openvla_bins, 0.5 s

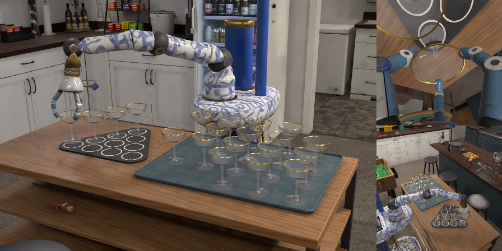R -452 -41 1777, -9 98 15, -30 12 -95, 74, tips 0 -46 146, 38 21 146, -39 22 146. Base. Camera 633, -2 -95 -31

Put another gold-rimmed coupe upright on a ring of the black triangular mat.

128 137 131 128 128 128 107 128 128 128 128 128 128 128 128 128 128 128 128
